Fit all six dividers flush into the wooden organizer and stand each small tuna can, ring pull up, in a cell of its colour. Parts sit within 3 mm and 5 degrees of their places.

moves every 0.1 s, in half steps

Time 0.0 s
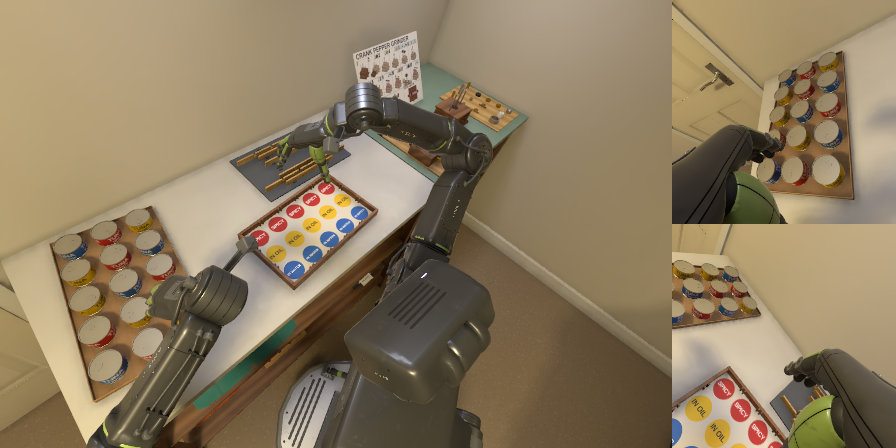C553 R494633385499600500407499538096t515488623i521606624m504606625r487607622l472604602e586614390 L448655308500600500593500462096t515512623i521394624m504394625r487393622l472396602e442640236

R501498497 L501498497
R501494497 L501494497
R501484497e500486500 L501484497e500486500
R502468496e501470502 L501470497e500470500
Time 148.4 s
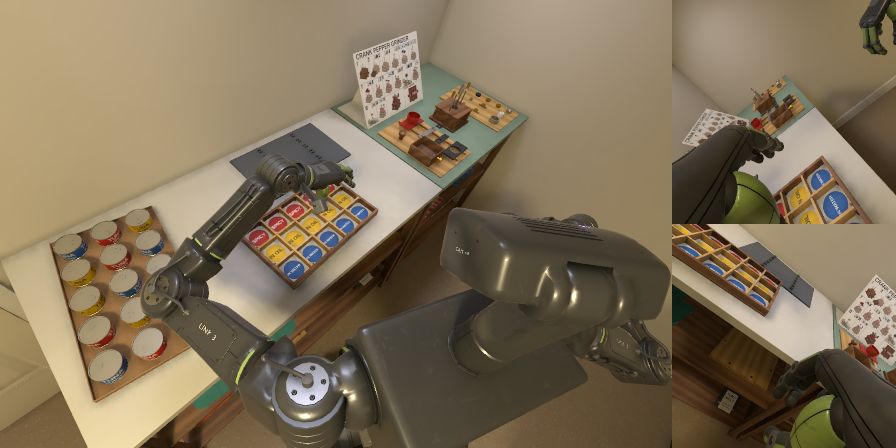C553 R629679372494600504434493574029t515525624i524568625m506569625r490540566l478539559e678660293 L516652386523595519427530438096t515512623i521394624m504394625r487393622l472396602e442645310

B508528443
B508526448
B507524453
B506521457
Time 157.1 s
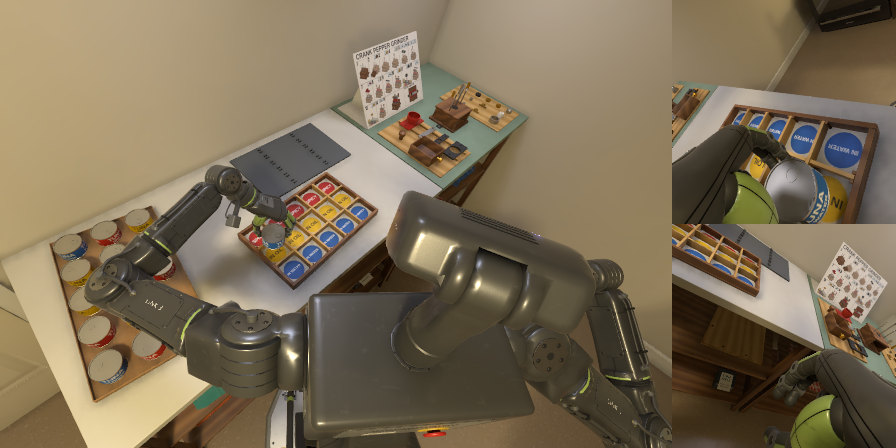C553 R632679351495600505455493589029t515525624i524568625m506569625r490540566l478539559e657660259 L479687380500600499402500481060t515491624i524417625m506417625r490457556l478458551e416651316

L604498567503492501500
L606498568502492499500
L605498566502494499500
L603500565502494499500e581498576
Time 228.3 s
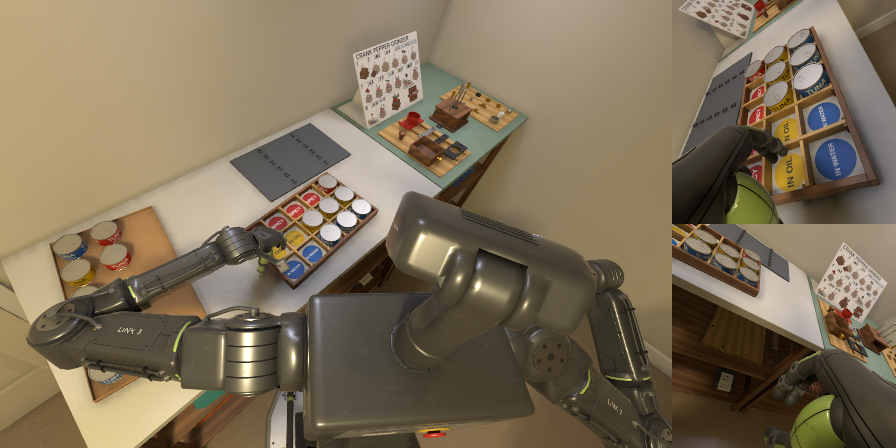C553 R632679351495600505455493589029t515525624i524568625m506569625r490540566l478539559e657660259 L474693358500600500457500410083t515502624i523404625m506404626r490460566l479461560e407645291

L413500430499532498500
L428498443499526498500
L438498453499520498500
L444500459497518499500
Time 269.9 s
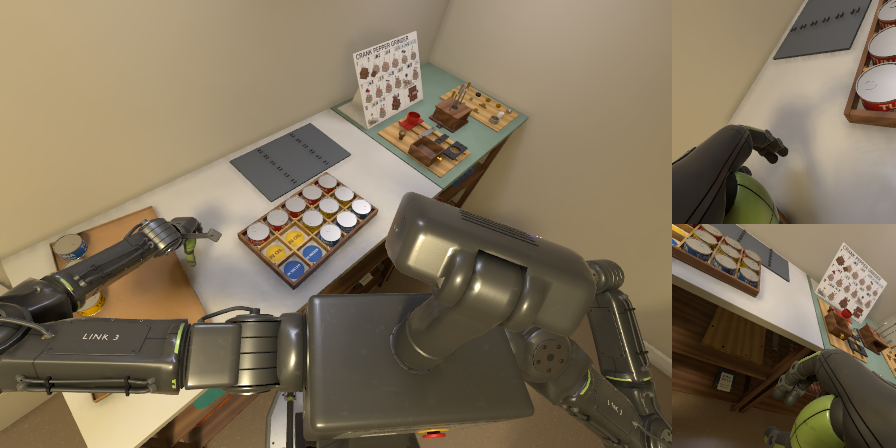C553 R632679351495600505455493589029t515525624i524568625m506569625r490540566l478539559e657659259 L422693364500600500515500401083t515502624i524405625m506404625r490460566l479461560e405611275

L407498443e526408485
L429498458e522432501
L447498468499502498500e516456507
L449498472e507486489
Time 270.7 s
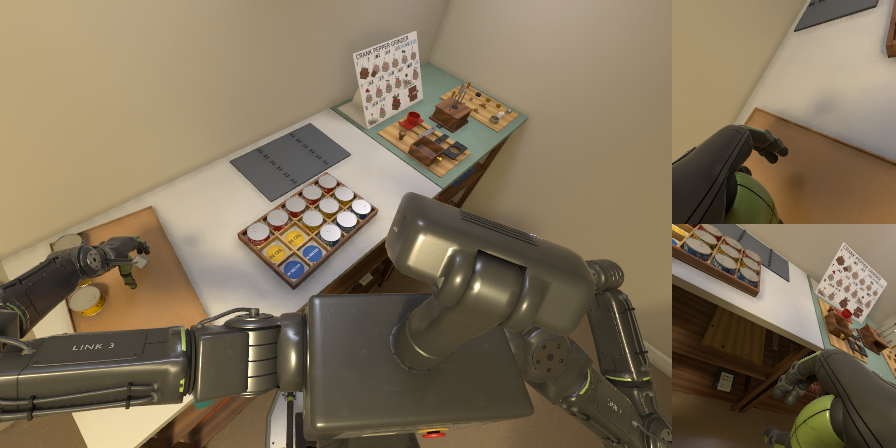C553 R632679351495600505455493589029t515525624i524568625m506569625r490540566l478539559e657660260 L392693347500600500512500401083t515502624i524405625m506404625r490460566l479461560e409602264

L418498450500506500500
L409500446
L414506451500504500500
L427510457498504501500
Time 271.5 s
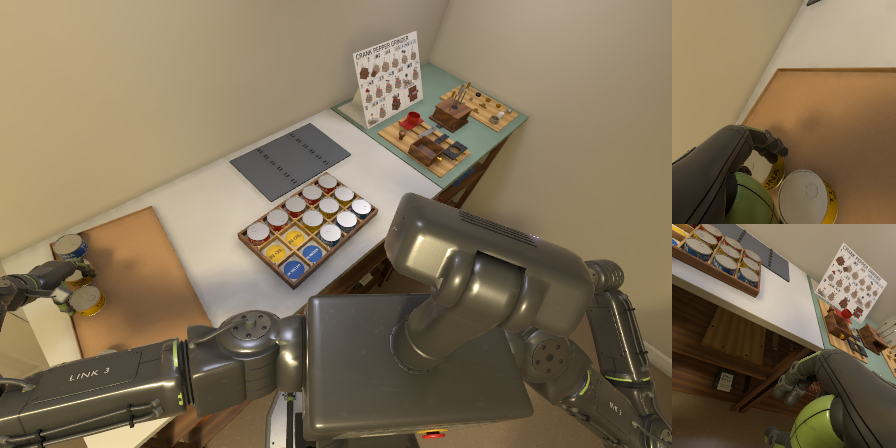C553 R632679351495600505455493589029t515525624i524568625m506569625r490540566l478539559e657660259 L365696331501600500507500400083t515502624i524405625m506404625r490460566l479461560e408615257

hold
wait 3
L502498503
hold
L502498503
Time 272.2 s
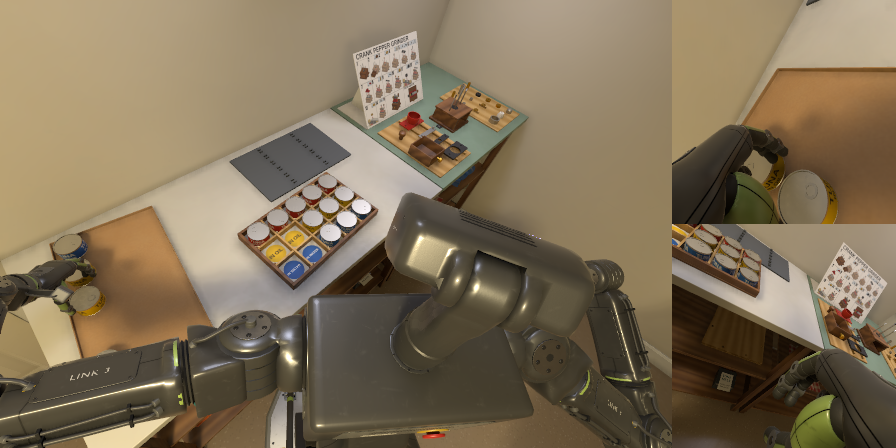C553 R632679351495600505455493589029t515525624i524568625m506569625r490540566l478539559e657660259 L365696331500600500507500400083t515502624i524405625m506404625r490460566l479461560e408615257

hold
hold
L498512497t500497500i500502500m500503500
L495526491t500495500i500505500m500505500
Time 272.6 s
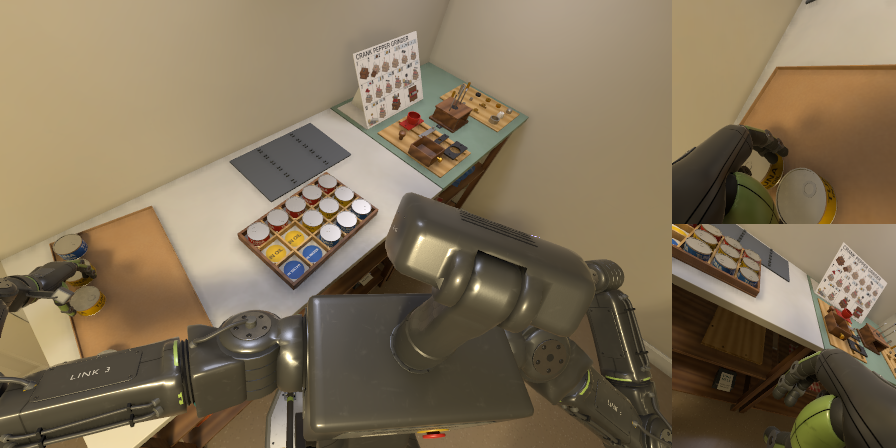C553 R632679351495600505455493589029t515525624i524568625m506569625r490540566l478539559e657660259 L365698330500600500507500400080t515500624i524406625m506406625r490460566l479461560e408615257

L496532493t500495500m500505500
L500530500t500495500i500505500m500505500
L502518503t500495500i500505500m500505500
Lt500495500i500505500m500505500
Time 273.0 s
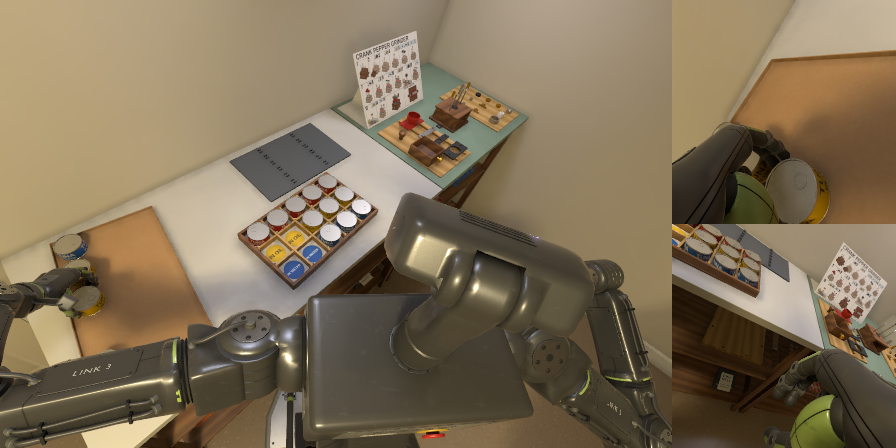C553 R632679351495600505455493589029t515525624i524568625m506569625r490540566l478539559e657660259 L364703330500600500507500400067t515494624i524412625m506412625r490460566l479461560e407618259

Lt500495500i500505500m500505500
Lt499500500i500505500m500505500
Lt500501500i500501500m500505500
Lm500505500
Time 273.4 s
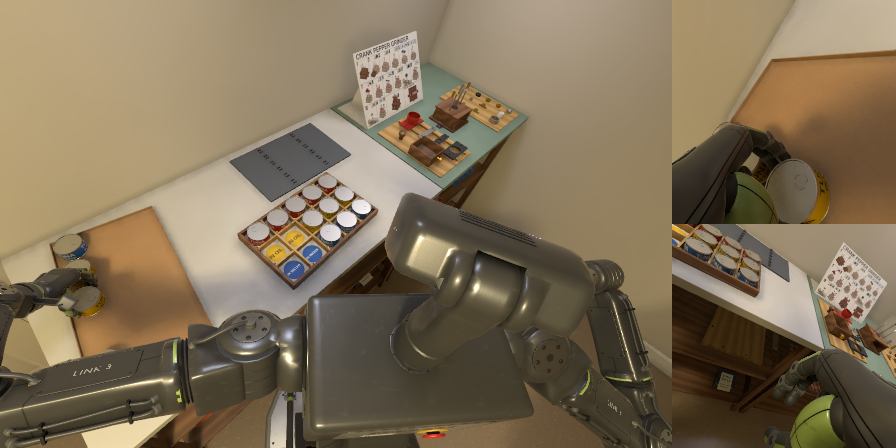C553 R632679351495600505455493589029t515525624i524568625m506569625r490540566l478539559e657660259 L364703330500600500507500400063t515494624i524416625m506417625r490460566l479461560e407618259

Lm501500500
Lt500492500i500503500m500502500r500500499l500500499
Lt500484500i499507500m500505499r500500497l501500497
Lt501480499i499509500m499508499
L503496501t501482499m500509498r500500497l501499497
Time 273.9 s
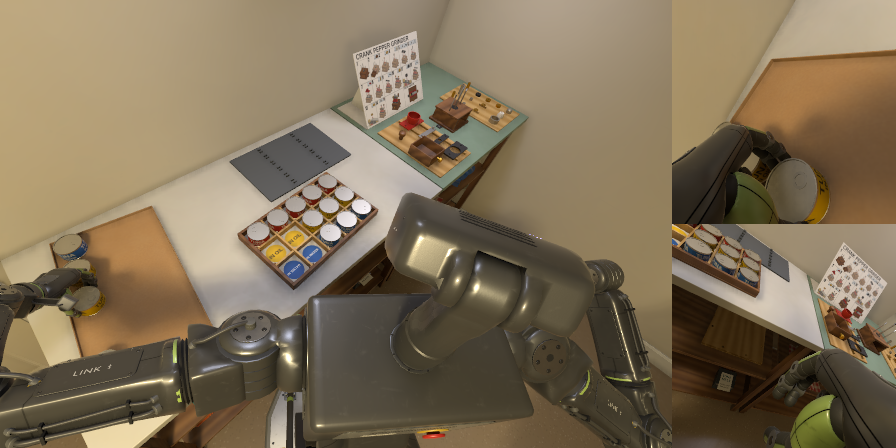C553 R632679351495600505455493589029t515525624i524568625m506569625r490540566l478539559e657660259 L364703330500600500507500400060t515491625i524416626m506418625r490460563l479461557e407618259

L504484502i499510499m500510498r500500497l501499497
L507470505
L523452512t501482498r500500497l500500498
L543440522r500500497l500500498
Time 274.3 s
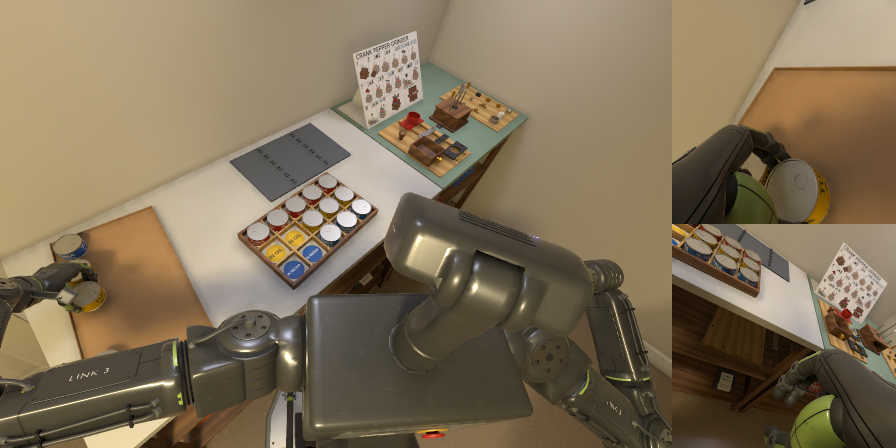C553 R631679351495600505455493589029t515525624i524568625m506569625r490540566l478539559e657660259 L368696331500600500507500400059t515492625i524417625m506418625r490460560l479460554e408615256

L567436533
L589440546r500499498l500499498e515442494
L603464554e510442513
L608488555500500500500
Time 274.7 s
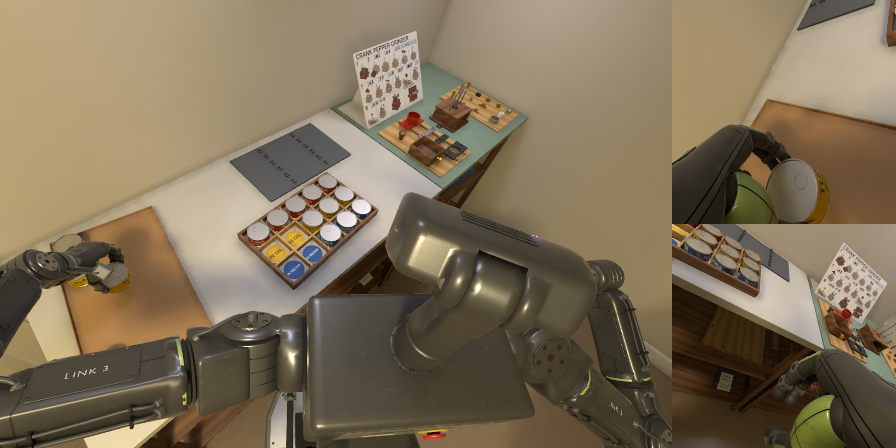C553 R632679351495600505455493589029t515525624i524568625m506569625r490540566l478539559e657659259 L387687341500600500507500400059t515492624i524417625m506418625r491459558l479459552e411603256

L607498554r499499499l500499499
L602500552e502458547
L595500549e499472547
L592498546i500509499r500499499e495492542
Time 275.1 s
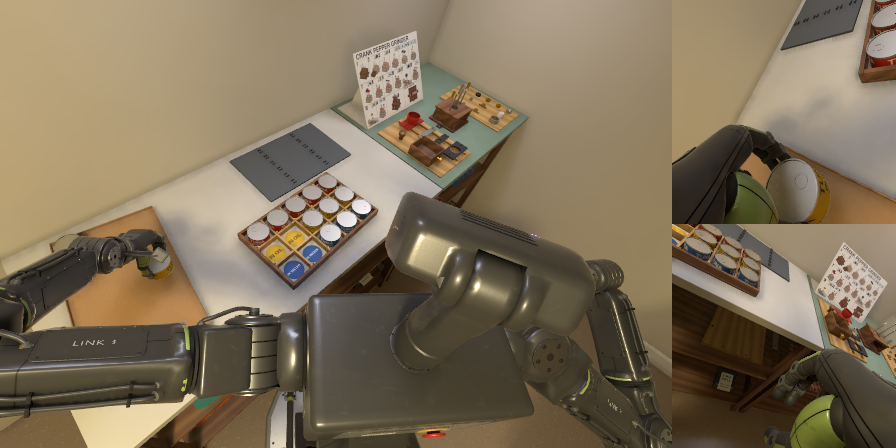C553 R632679351495600505455493589029t515525624i524568625m506569625r490540566l478539559e657660259 L408687351500600499506499400059t515492624i524417625m506418625r490458557l478458551e411595266

L594498547e485522527
L601500550
L606498556503498501500
L609496557
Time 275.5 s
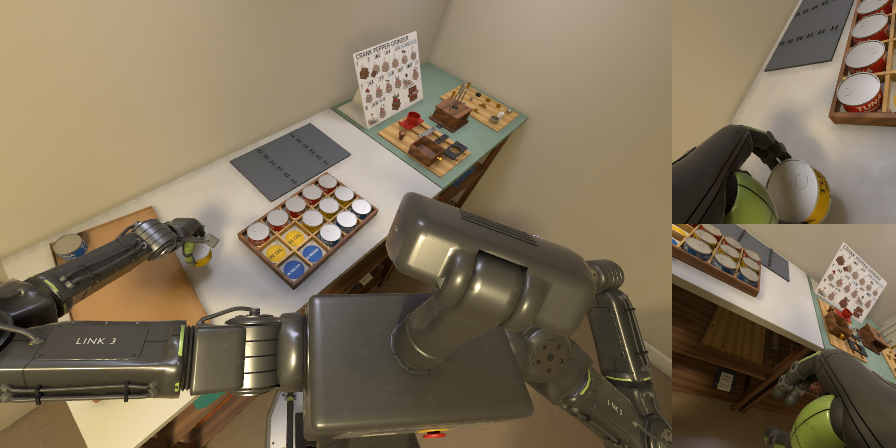C553 R632679351495600505455493589029t515525624i524568625m506569625r490540566l478539559e657660259 L431687362500600500506500400059t515492624i524417625m506418625r490458556l478458551e406606272

L609498557
L612500558
L612500558502498499500e518680596
L611498556e543656611
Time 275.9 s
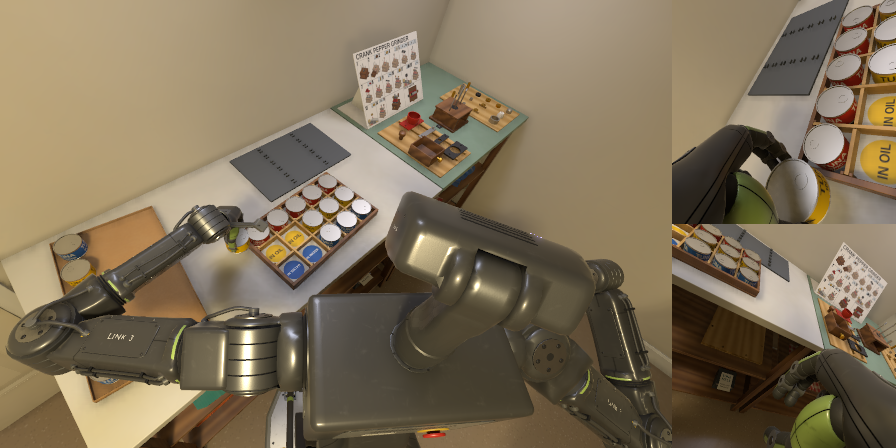C553 R632679351495600505455493589029t515525624i524568625m506569625r490540566l478539559e657659259 L454687374501600501507501400059t515492624i524417625m506418625r490458556l478458551e405640287

L614498554e564628622
L614500554e577596624
L611502552e580568615
L598508545
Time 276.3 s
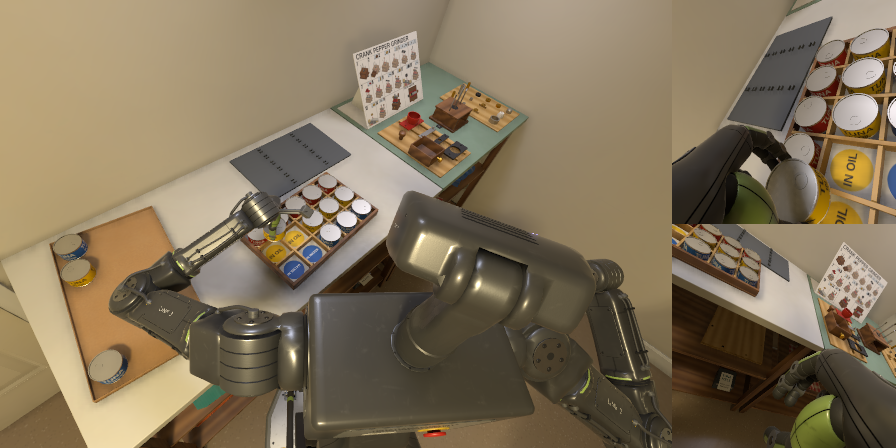C553 R632679351495600505455493589029t515525624i524568625m506569625r490540566l478539559e657659259 L478687386500600500507500400059t515492624i524417625m506418625r490458556l478458551e420662313

L579512537
L559512526
L537508516
L517504506
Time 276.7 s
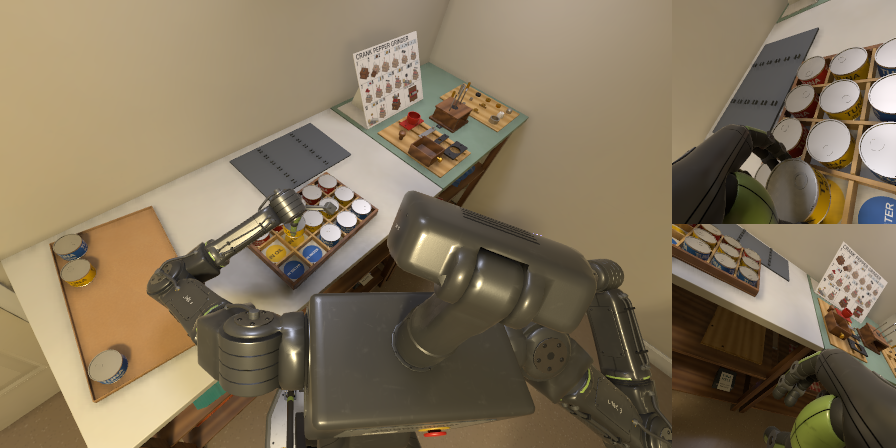C553 R632679351495600505455493589029t515525624i524568625m506569625r490540566l478539559e657660259 L490690391500600500507500400059t515492624i524417625m506418625r490458556l478458551e431668324

hold
hold
L496498498500500500500
hold
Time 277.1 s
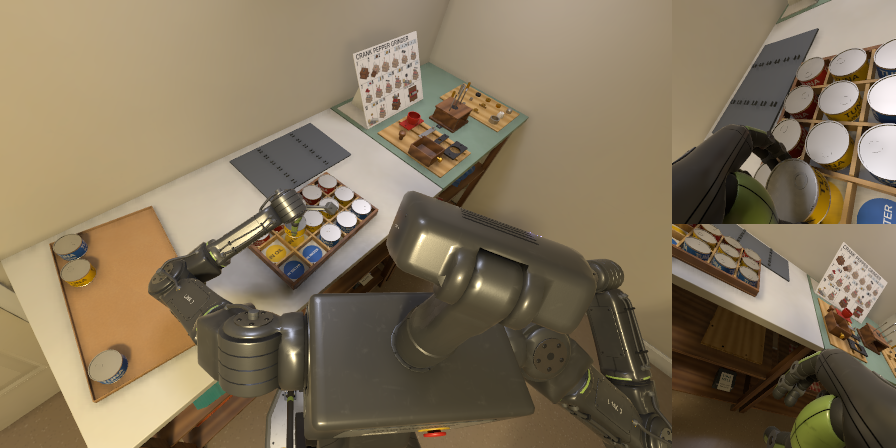C553 R632679351495600505455493589029t515525624i524568625m506569625r490540566l478539559e657660259 L490690391500600500507500400059t515492624i524417625m506418625r490458556l478458551e432668325

L499506498
L497526495
L498544492
L497546495
